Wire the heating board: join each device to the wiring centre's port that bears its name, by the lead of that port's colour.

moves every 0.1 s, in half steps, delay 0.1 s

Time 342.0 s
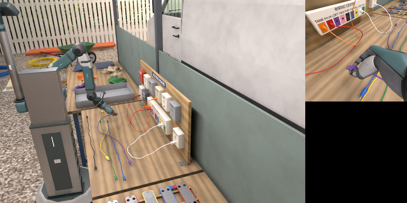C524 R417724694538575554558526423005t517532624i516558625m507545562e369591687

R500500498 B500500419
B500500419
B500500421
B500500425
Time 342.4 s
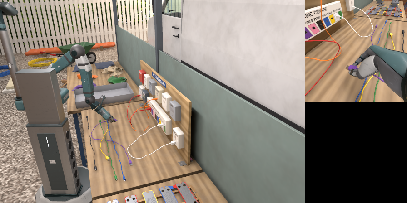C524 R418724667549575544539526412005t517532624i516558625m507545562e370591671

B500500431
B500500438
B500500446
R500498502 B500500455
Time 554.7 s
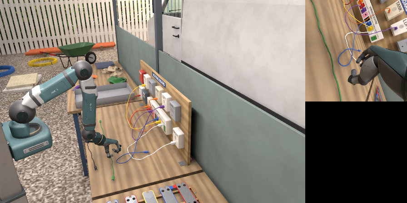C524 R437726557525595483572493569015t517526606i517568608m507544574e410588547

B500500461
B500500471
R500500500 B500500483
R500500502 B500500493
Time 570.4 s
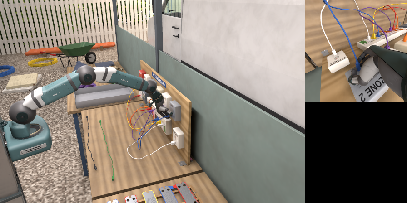C524 R521675579573560469479564574015t517526607i517568608m506544574e414593544

R464462535516520503500
R453462559519524506500
R444472578521524507500
R440484587523524507500
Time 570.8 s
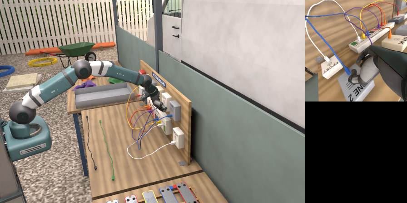C524 R511668590566567466489553584014t517526607i517568608m506544574e408585547

R440492591523522507500
R439496593523520509500
R437504595523520509500
R435510594523520509500
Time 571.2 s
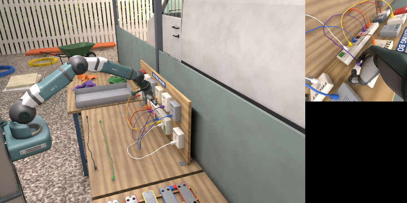C524 R498667609556576468501538592014t517527607i517568608m506544574e403582554

R434512590522518511500
R434514588520518510500
R434518588522518511500
R433522586522518511500
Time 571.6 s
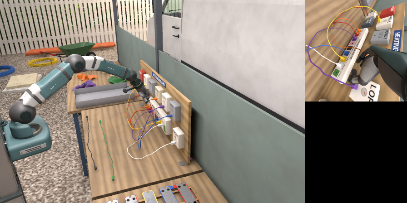C524 R486670625547584473510525596014t517527607i517568608m506544574e399582559

R431524583522518513500
R430528581521518515500
R430530581521518515500
R428530579521518515500
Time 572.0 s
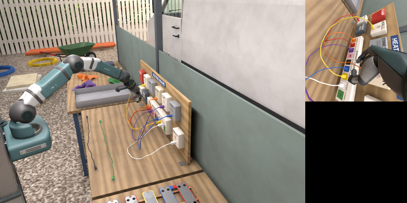C524 R471676643535591481522512597014t517527607i517568608m506544574e395585566

R427534574521518515500
R425536572521518517500
R424538570521520517500
R422540567521520519500
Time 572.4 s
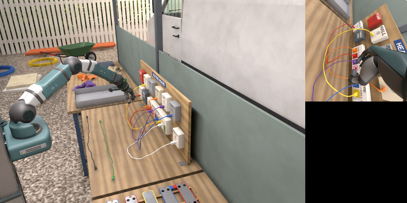C524 R453684660521598492536500593014t517527607i517568608m506544574e389590575

R421542563521520519500
R422546561521518519500
R420548557520518521500
R419550552522520521500
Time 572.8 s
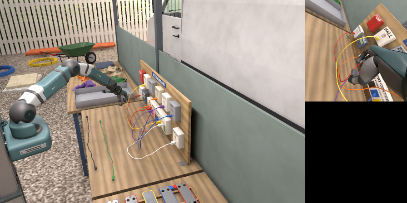C524 R439693672508600503548493588014t517527607i517568608m506544574e385594579

R418552548522520523500
R417554546520520523500
R417558542519518525500
R418562538519518525500
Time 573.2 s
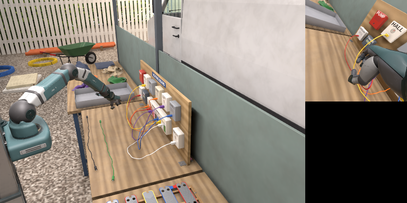C524 R421704682493598518561490578014t517527607i517568608m506544574e379600585

R417564533519518525500
R416566527519518527500
R418570521519518527500
R422574518517518526500
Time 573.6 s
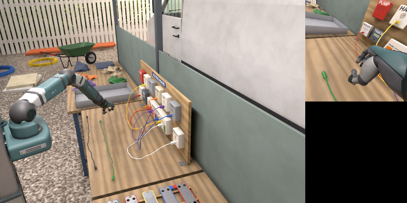C524 R403718689478592533573493568014t517527607i517568608m506544574e374610591

R430574514515514524500
R441570510512512519500
R458560505508506512500
R472550504503500505500
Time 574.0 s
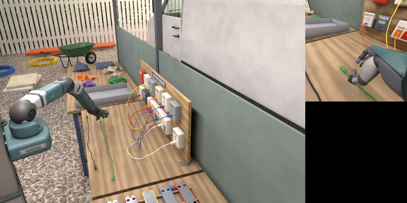C524 R389733692468584544580499560014t517527607i517568608m506544574e368622595

R487530503
hold
R498500500
hold
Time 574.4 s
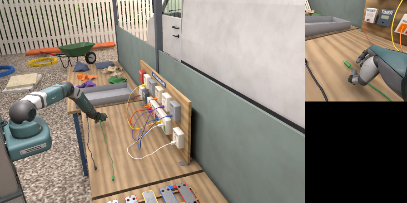C524 R386738693467583544580499561014t517527607i517568608m506544574e366629595

hold
hold
R497506516500498500500
R491514533
R489524532
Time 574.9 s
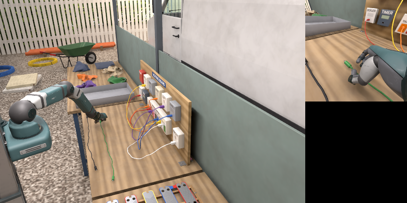C524 R386738694467583544579499561014t517527607i517568608m506544574e366631595

R493526521500500502500
R497524512
R500522508502500500500
R501514504
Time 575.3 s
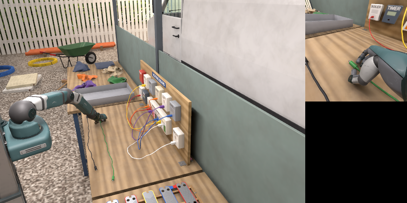C524 R384743699465583544579501562014t517527607i517568608m506544574e364641594

hold
R500504500
hold
Rt500504500i500495500
R500502500
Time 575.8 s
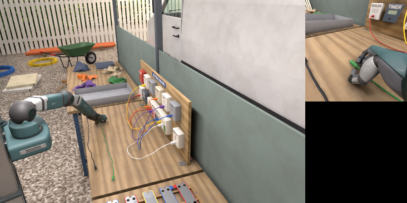C524 R384745700465583544579500562014t517527606i517568608m506544574e364644594

R500500500
Ri501495500
Rt500502500i501495500
Rt500502500
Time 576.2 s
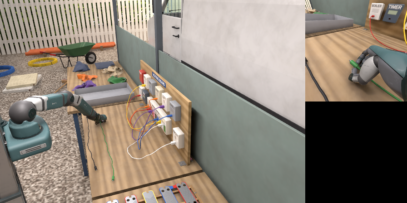C524 R384745700465583544579500562007t518531606i518561608m506544574e364644594

Rt500503500i500495500
Rt500500499i500498499
R502500498t500505498i501494497m500500498
Rt501507496i502493495m501500497
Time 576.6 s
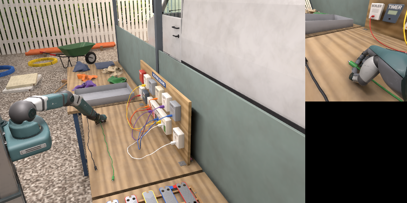C524 R384745700466583544579500562005t518532606i518559608m506544574e364644594

Rt500504498i500496498
R500492500t500504498i500495498m500500497
R500482500t500504499m500500497
R501468496t501504499i501495498m500500497
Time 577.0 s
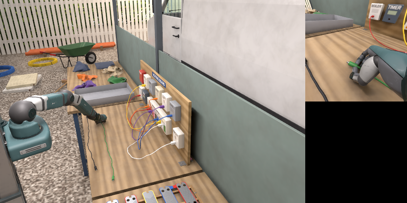C524 R384744700466583544579500562002t518534605i518558607m506544570e364643594

R502458492m500500497
R502456490
R502462492m500500497
R499476496
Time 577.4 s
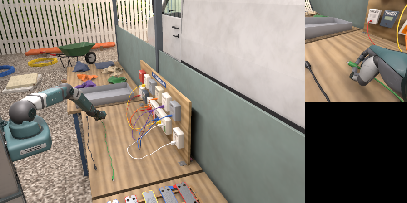C524 R385736698466583544579500561002t518534606i519558607m506544567e365633595

Rm500500497
hold
R500500500
Rm500501498
R500500500500500500500
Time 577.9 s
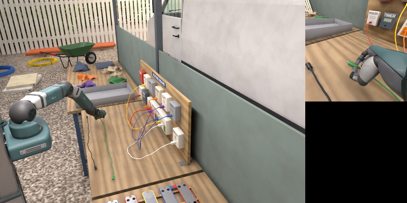C524 R385734698466583544579500561002t518534606i519558607m506544563e365629596

hold
hold
hold
hold
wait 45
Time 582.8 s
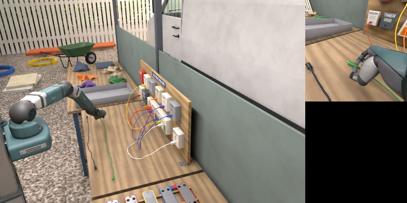C524 R385734698466583544579500561002t518534606i519558607m506545562e365629596

hold
hold
hold
R491464496494502507500
